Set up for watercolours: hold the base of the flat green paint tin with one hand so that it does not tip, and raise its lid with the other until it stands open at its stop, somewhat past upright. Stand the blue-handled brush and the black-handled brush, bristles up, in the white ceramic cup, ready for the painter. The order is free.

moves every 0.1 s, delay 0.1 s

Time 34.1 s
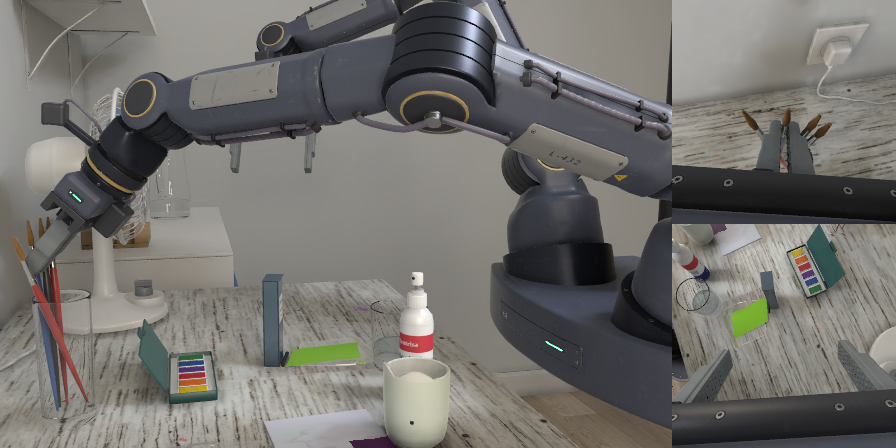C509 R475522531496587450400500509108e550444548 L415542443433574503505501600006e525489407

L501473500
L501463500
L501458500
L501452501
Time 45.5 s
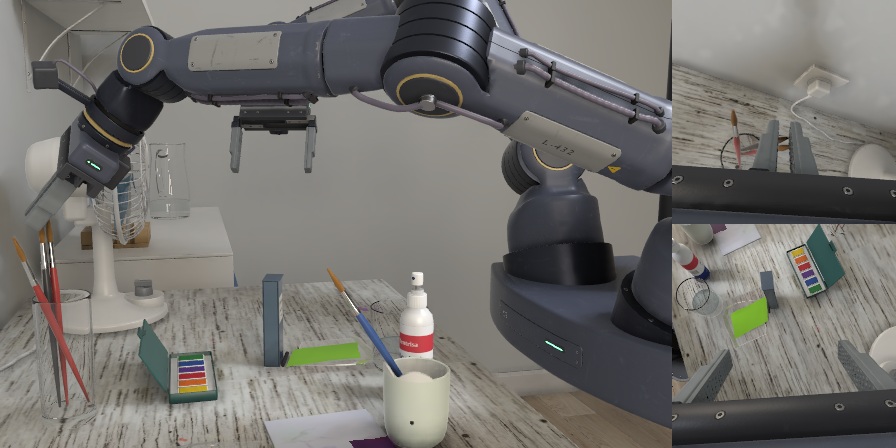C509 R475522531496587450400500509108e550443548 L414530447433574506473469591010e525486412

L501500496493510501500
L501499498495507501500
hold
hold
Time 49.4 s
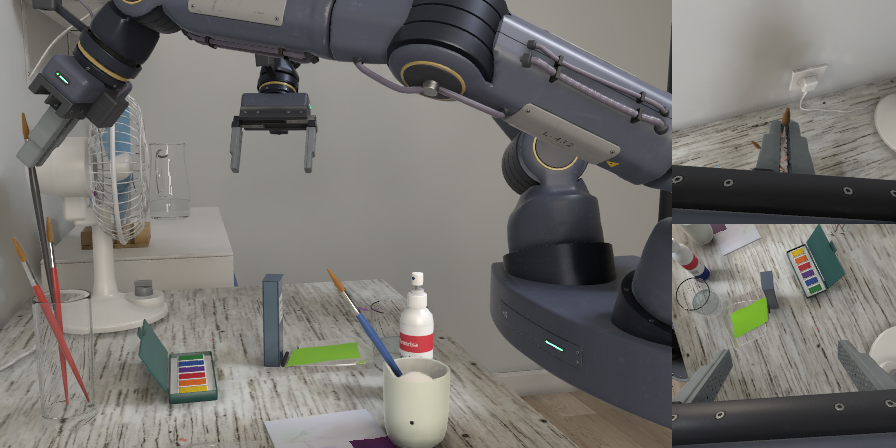C509 R475522531496587450400500509108e550443548 L415510445434574510514499599006e527483412

L501478500
L501490500
hold
hold
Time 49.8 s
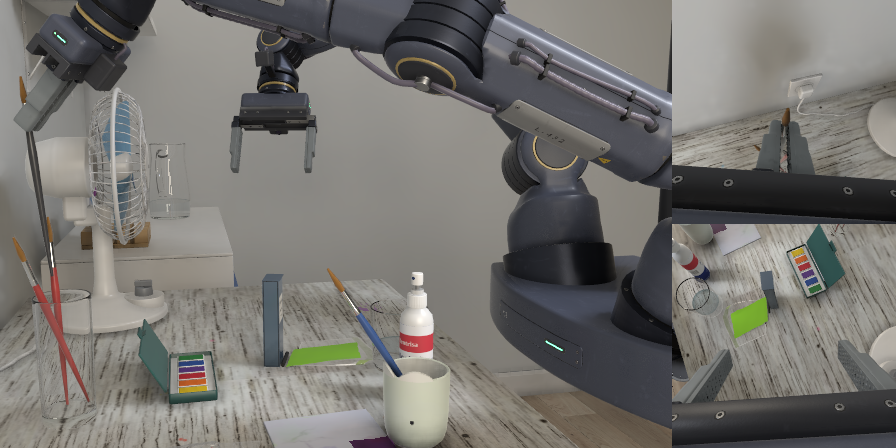C509 R475522531496587450400500509108e550443548 L415503445434574510514499599006e527481418

hold
hold
hold
L502499498
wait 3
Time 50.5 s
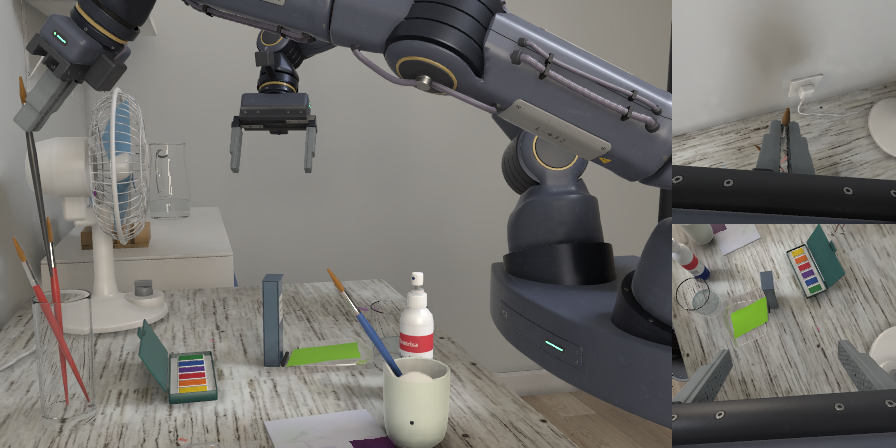C509 R475522531496587450400500509108e550443548 L415503444434574510514499599006e527481417

L509500498
L518501497500499499500e511484476
L531501494500499498500e519476465
L542503493500499497500e526472461
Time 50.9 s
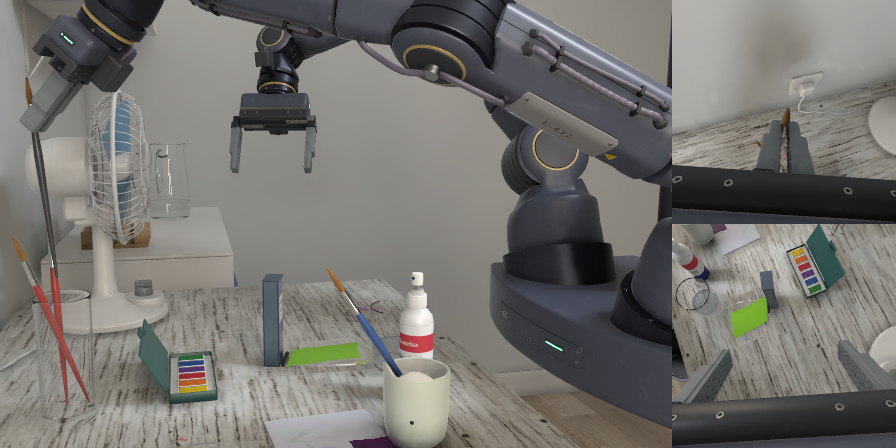C509 R475522531496587450400500509108e550443548 L418503444434574510514499599006e529478412

L551504491500499496500
L556506490500499495500
L558506491499500495500
L558506491499500495500
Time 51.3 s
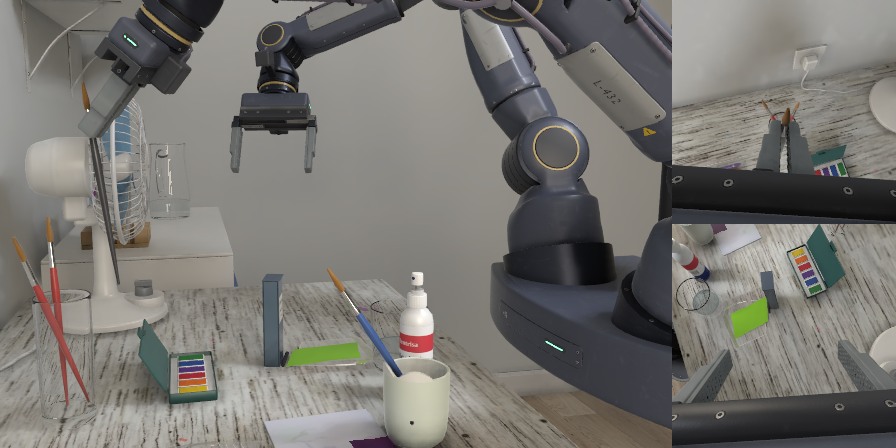C509 R475522531496587450400500509108e550444548 L437505441437577508512499599006e541466396

L558505491499499495500
L557505491500499495500
L558505491500499495500
L557505491499499495500
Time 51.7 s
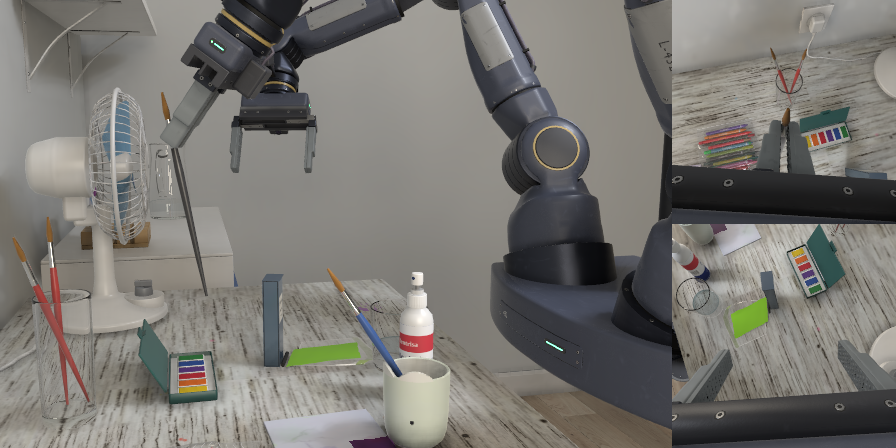C509 R475522531496587450400500509108e550444548 L460507437442581507510499599006e557456387

L556504492499499496500
L556504492499499496500
L555506492500499495500
L553509492500500495500
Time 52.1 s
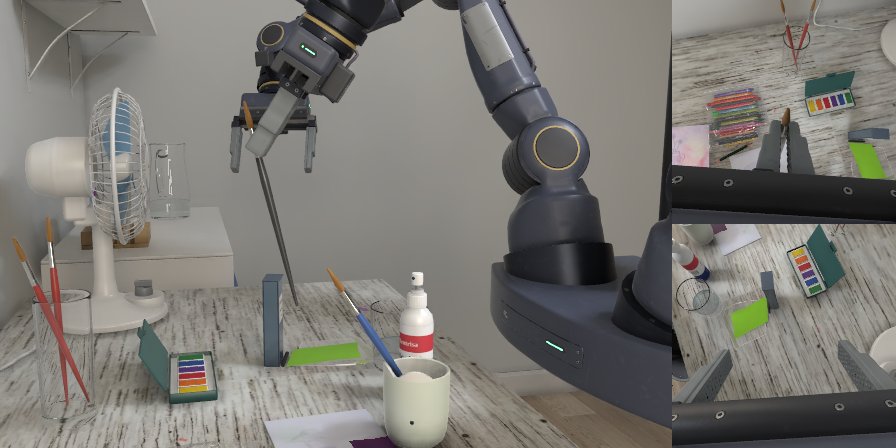C509 R475522531496587450400500509108e550444548 L482510433446584505508500600006e575448383

L548514493499500496500
L541517494499499497500
L530516496500499497500
L520511497
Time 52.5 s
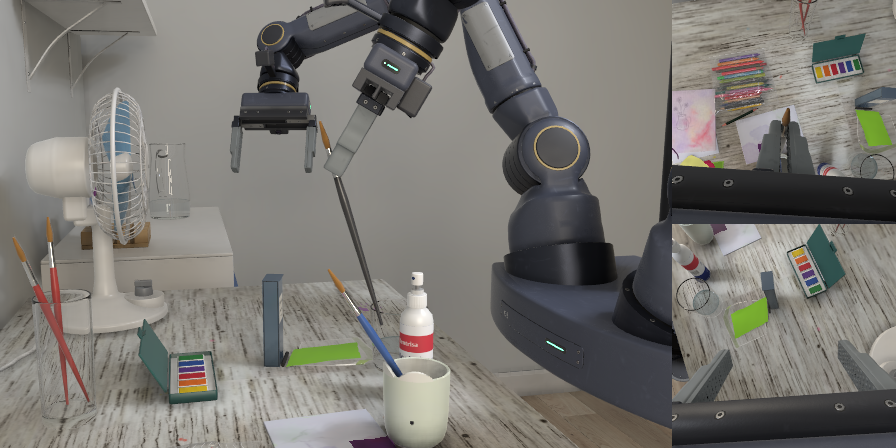C509 R475522531496587450400500509108e550444548 L502515430450587503507500600006e593442385

L510506498
L504501499
hold
L501499500
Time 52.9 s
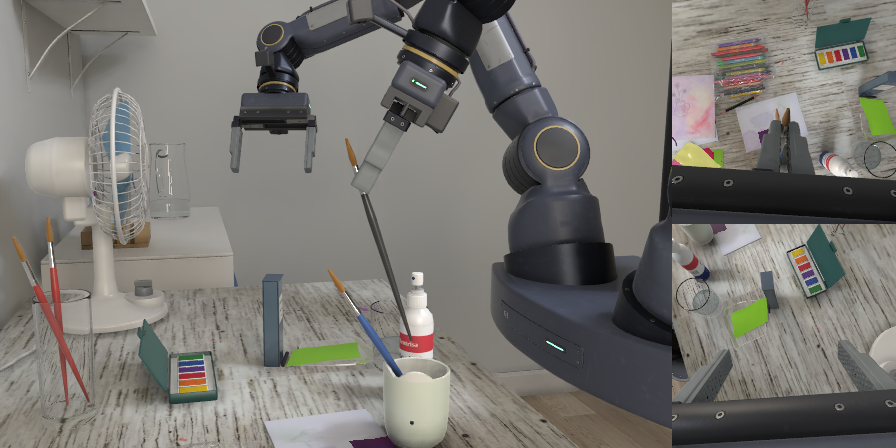C509 R475522531496587450400500509108e549444548 L507519430452588503507500600006e597441387

hold
hold
hold
L500499501
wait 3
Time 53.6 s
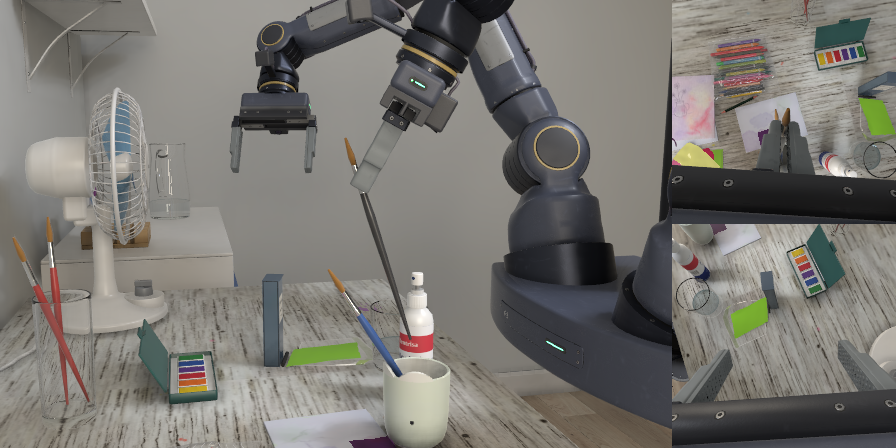C509 R475522531496587450400500509108e550444548 L507519430452588503507500600006e596441387

L501504500500500499500
L500511500499500498500
L499522500499500497500
L498530499500500496500e475508493
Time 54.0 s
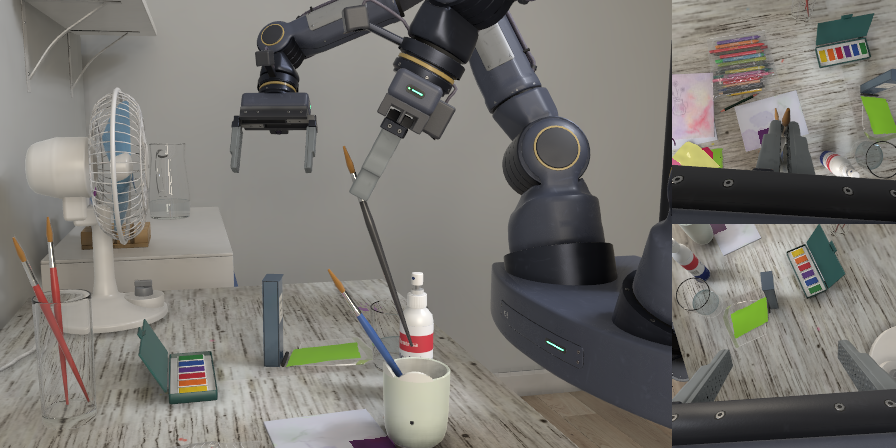C509 R475522531496587450400500509108e550444548 L506522430454589503507501600006e594442386

L498533499500500496500
L499532499500500496500
L501530498500500496500
L502527498500500496500
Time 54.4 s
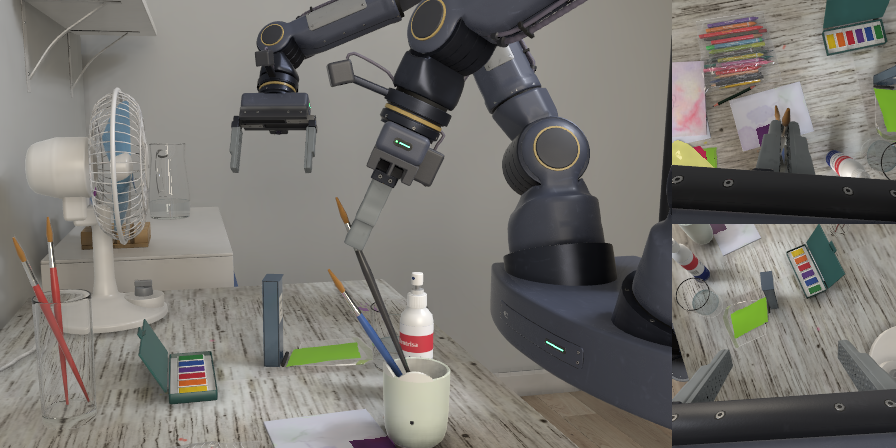C509 R475522531496587450400500509108e550444548 L505535430459591503507500600006e584445383

L503524498500500497500
L503522498500500498500
L503517498500500498500
L502510498500500499518
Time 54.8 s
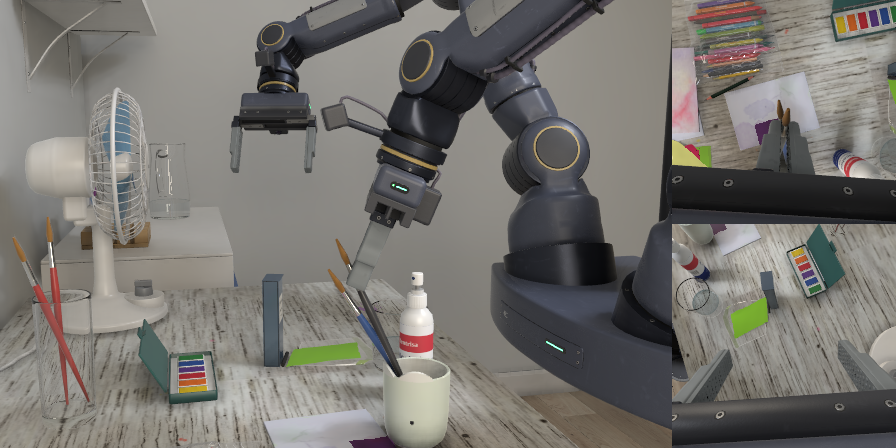C509 R475522531496587450400500509108e550444548 L506545429463593503507500600006e576449381

L501504499
hold
hold
hold
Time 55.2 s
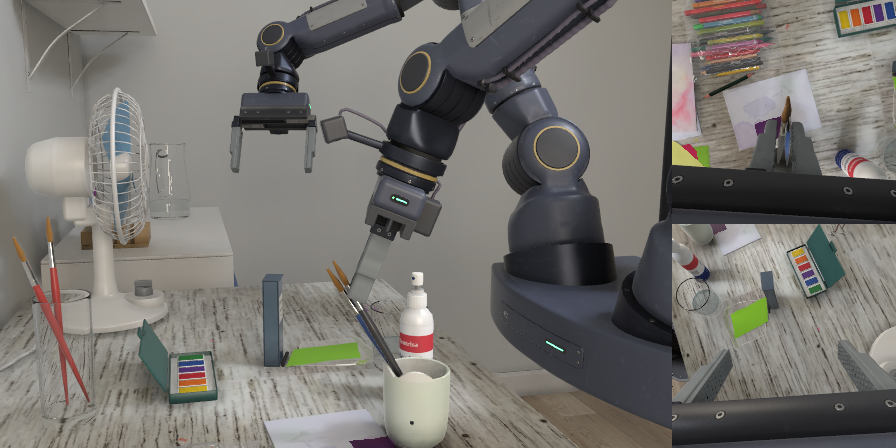C509 R475522531496587450400500509108e550444548 L506547429464593503507500600021e574450381

hold
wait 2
Le497504495
Le494511487
L501500500e492518480
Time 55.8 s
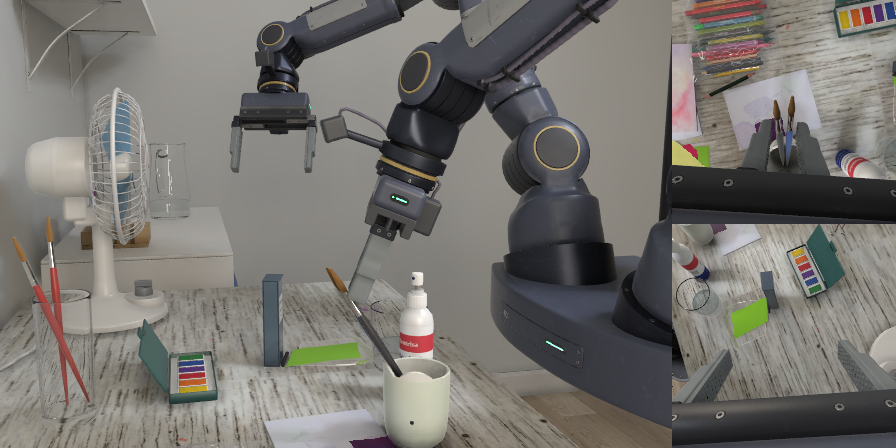C509 R475522531496587450400500509108e550443548 L506547429464593503507500600024e574452378

L501500500500500499500e490522478
Le490524478
Le489527477
Le488531476
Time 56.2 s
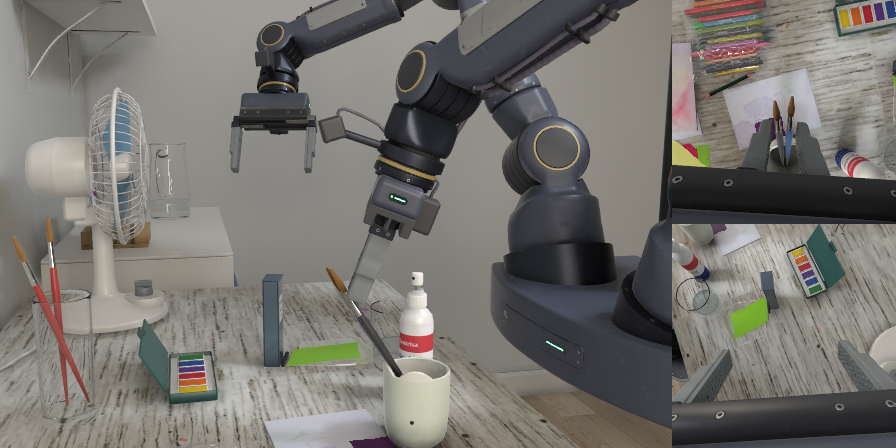C509 R475522531496587450400500509108e550444548 L506547429465593503507500600024e571458372

Le487534477
Le487535480
L502496500e492525486
L503491500e500508494
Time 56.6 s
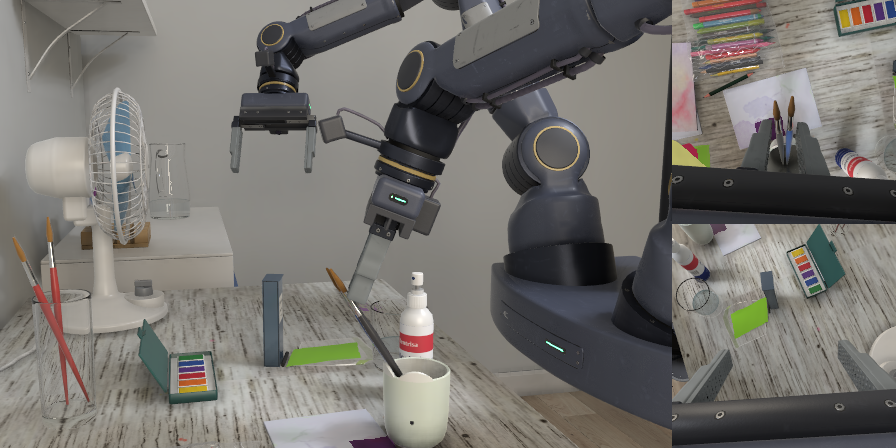C509 R475522531496587450400500509108e550444548 L506547429465594503507500600024e566472362

L506480499e509493499
L509470498e516486501
L512464492e525484498
L514464485e533486495
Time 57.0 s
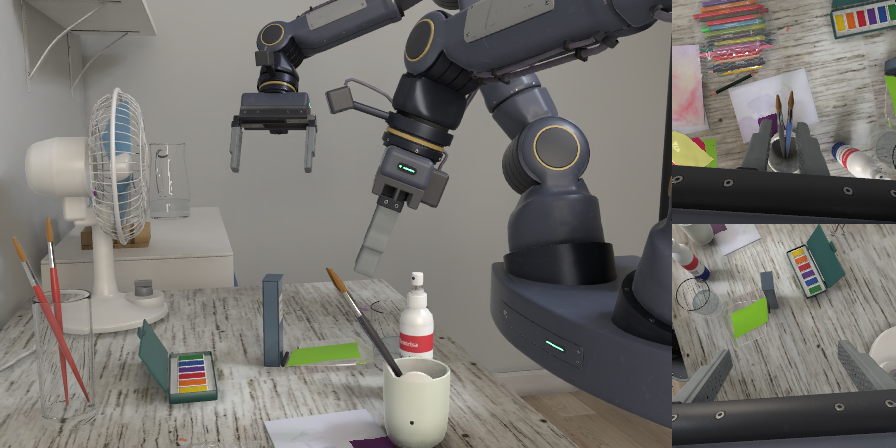C509 R475522531496587450400500509108e550443548 L509538428464593503507500600024e569471361

L517467475e541491490
L519470466e547498487
L520473461e547505485
L519476463e541510485
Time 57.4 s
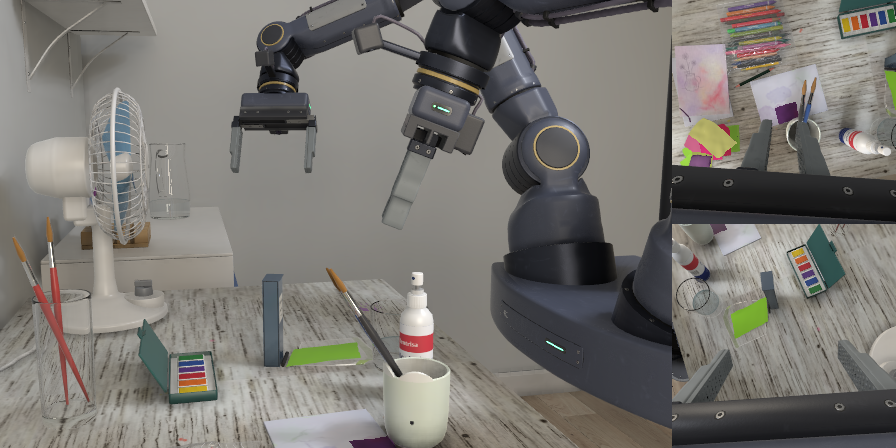C509 R475522531496587450400500509108e550444548 L515525417464593503507500600024e586467357

L515481471
L510487480
L506493489
hold
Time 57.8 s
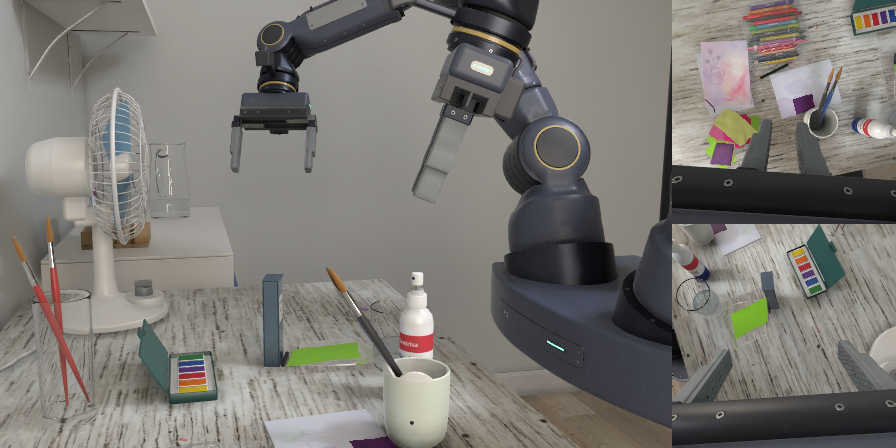C509 R475522531496587450400500509108e549444548 L521518406464593503507500600024e599471352

hold
hold
hold
hold
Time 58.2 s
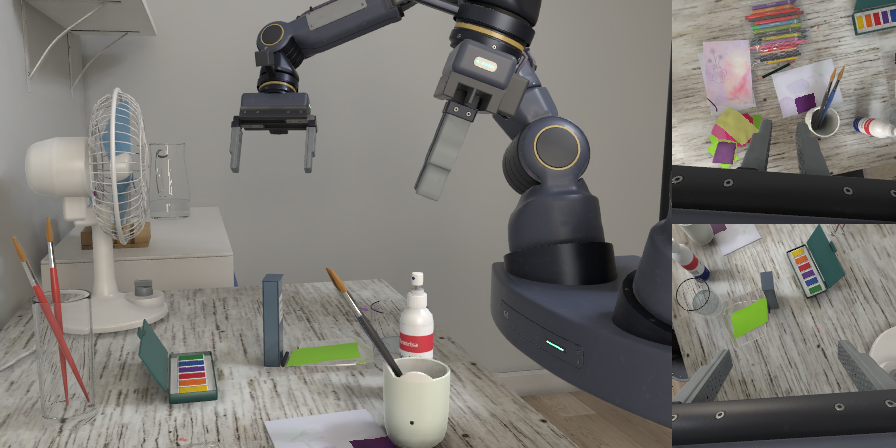C509 R475522531496587450400500509108e549444548 L521517406465593503507500600024e600472352

hold
hold
hold
hold
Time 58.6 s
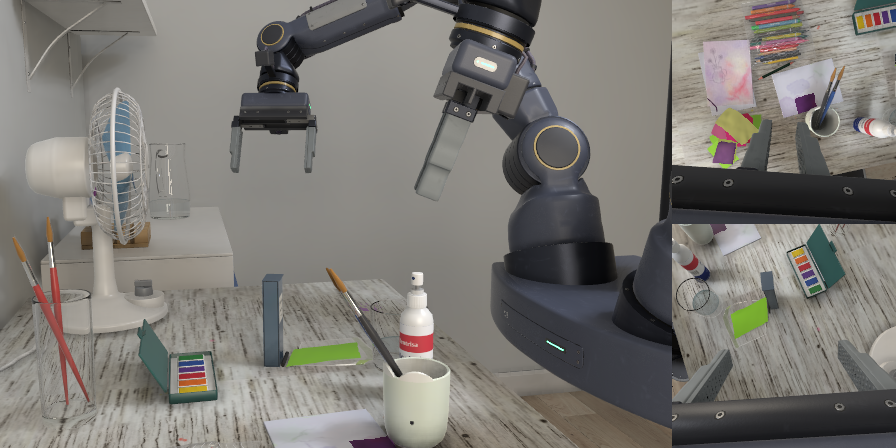C509 R475522531496587450400500509108e550444548 L521518405465593503507500600024e600472352

done
